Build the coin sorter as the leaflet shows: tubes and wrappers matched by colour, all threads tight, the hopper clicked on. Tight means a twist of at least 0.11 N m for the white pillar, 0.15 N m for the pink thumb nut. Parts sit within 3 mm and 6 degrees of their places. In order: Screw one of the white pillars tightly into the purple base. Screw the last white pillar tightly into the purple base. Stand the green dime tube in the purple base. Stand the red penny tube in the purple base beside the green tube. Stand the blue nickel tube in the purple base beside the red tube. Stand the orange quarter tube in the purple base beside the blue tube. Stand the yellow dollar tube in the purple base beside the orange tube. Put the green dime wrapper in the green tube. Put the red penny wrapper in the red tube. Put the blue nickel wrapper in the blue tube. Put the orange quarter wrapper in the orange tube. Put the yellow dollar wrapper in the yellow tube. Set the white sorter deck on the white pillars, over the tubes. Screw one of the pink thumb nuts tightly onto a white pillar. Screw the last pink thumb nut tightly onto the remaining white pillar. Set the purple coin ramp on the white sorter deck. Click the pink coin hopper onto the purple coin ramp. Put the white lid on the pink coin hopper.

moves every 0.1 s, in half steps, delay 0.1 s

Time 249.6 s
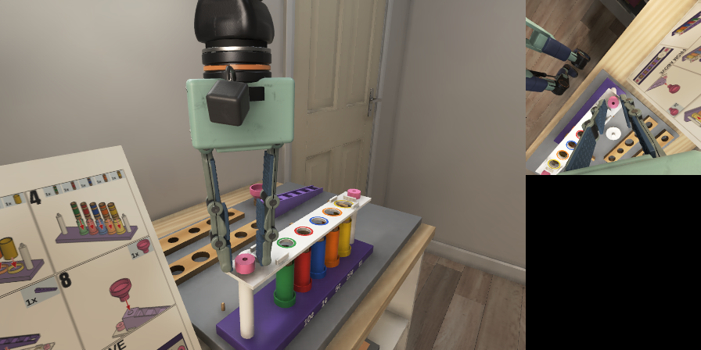C519 R496548322501600500407501465031e563427297

R500500500500386500500
R500500500497386501500
R500500500497388501500
R502500501500386500500
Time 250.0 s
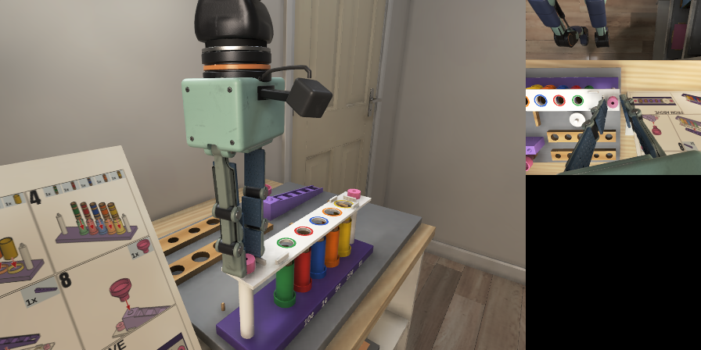C519 R496548322501600499465500406031e564427300

R500500500500388500500
R500500500500386500500
R499500502499386502500
R501500503499386502500
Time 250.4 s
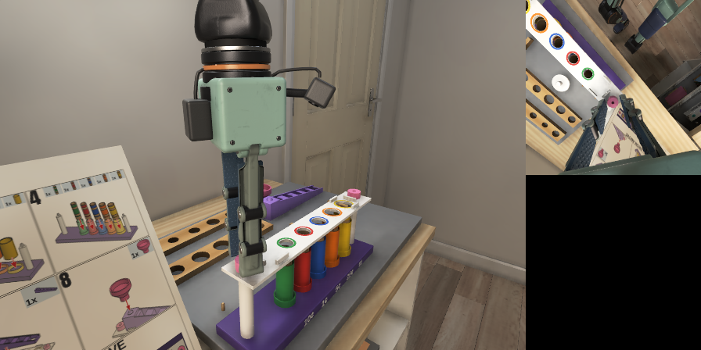C519 R496548322501600500547500412031e565427304

R500500500500388500500
R500500500500390500500
R500500500500408500500e501500505
R502500501500434500500
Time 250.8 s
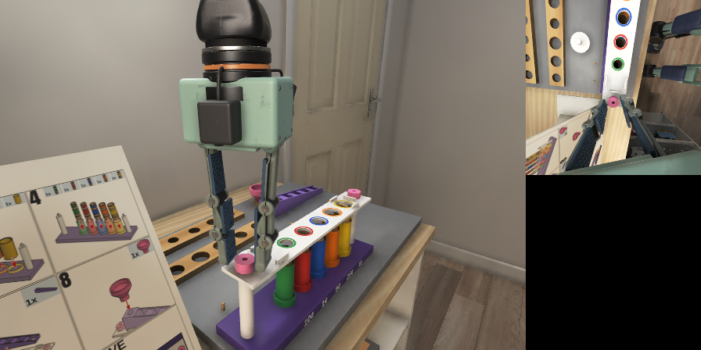C519 R496548322501600500597499474031e566427308

R498506499500462500500
R500512500
R500510500
hold
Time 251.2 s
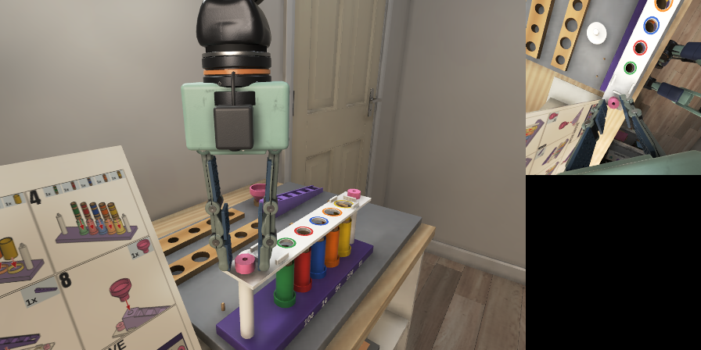C519 R496549322501600500600499498031e565427309

hold
R500500500
R500494500500500500488
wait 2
R500498500
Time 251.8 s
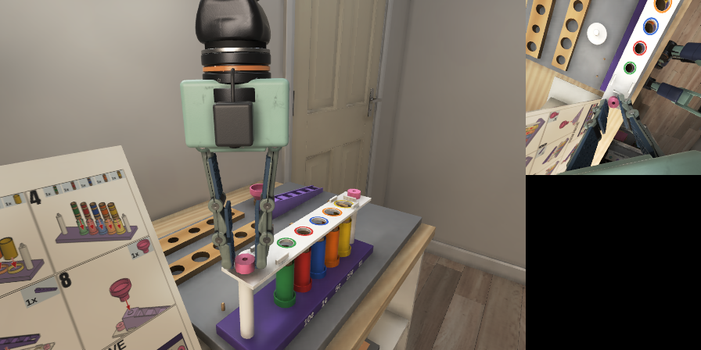C519 R496549322501600500600499498023e565427308

R500498500500506500500
R500498500500528500495
R500498500500556500500
R500498500500582500500
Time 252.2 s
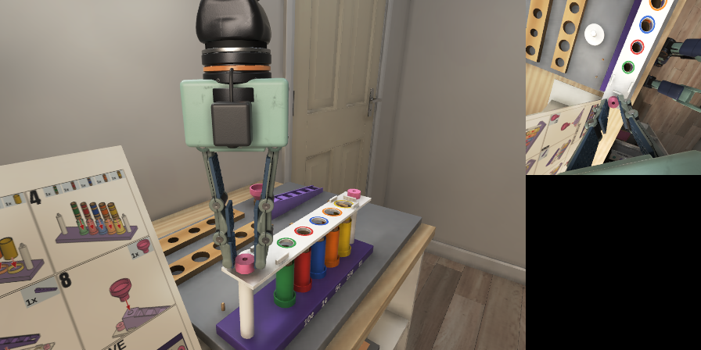C519 R496549322501600500600499494022e565427308

R500500500500600500500
R500500500500608500500
R501500498500608500500
R499500497500612500500
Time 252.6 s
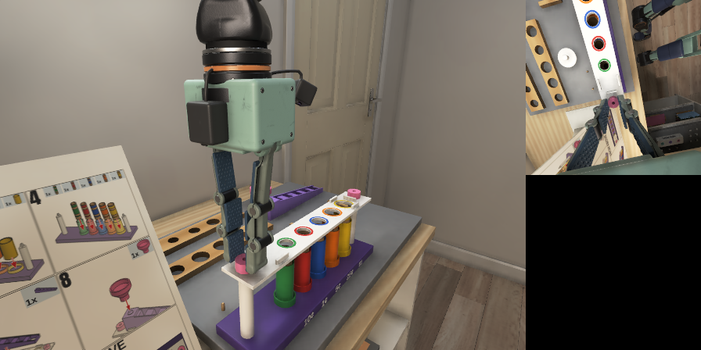C519 R496549322501600500569499428022e565427306

R498500499500610500500
R498500499500608500500
R498500499500610500500e494502478
R498500499500610500500
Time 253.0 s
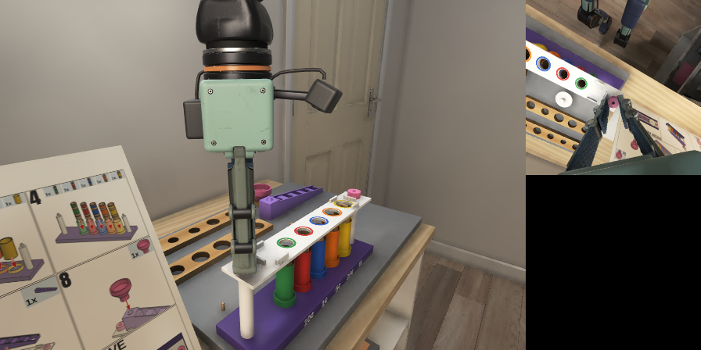C519 R496549322501600500494500400022e564427303

R499500497501610498500
R498500499501610498500
R498500499500610500500
R498500499500610500500
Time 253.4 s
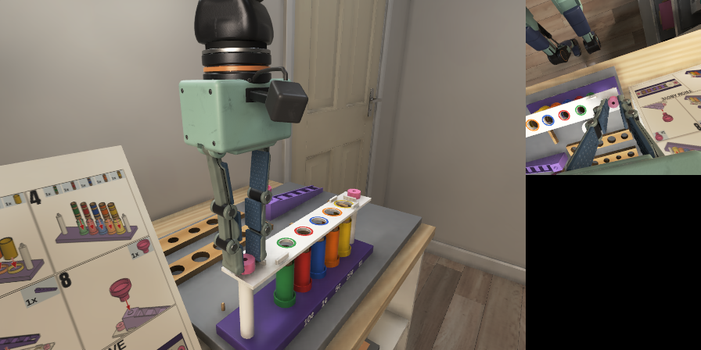C519 R496549322501600500423501436022e563427298

R498500499500612500500
R498500499501612498500e492504474
R498500499501608498500
R498500499501608498500
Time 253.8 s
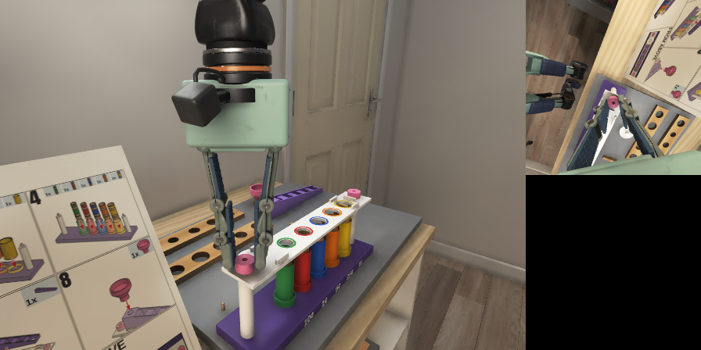C519 R496549322501600500401501514022e562428294

R498502499500610500500
R499502497500610500500
R499502497500610500500e491508469
R501502498500610500500
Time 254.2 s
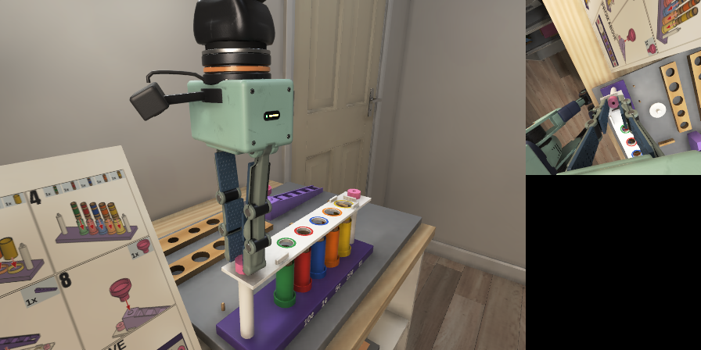C519 R496549322501600500442501582022e560429289

R501502498501606498500
R501502498499590497500
R499502497499568497510
R499502497500536500508
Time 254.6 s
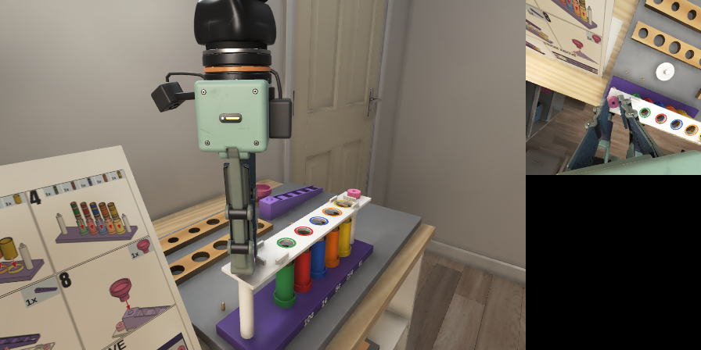C519 R496549322501600500515500599022e558431283

hold
R502500501500502500500
R502500501500496500500
R500500500500470500500
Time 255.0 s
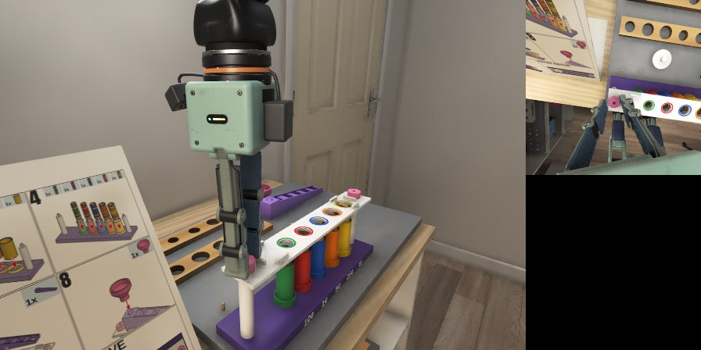C519 R496549322500600500531500595030e558431282

R500500500500442500500
R499498502500416500500
R500498500499396502500
R500500500499386502500
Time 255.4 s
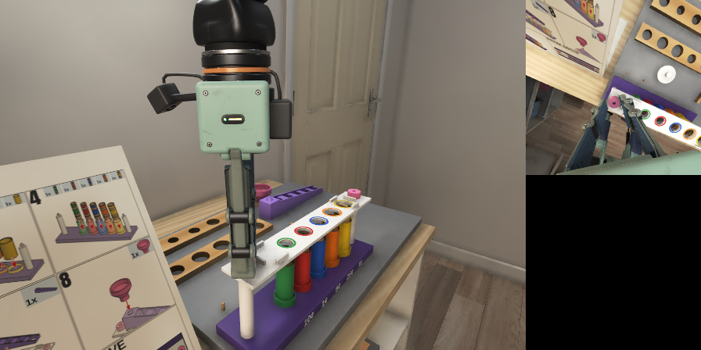C519 R496549322501600500493500600030e559430285

R502500501500386500500
R499498502500388500500
R499498502499386502500
R500500500499386502500
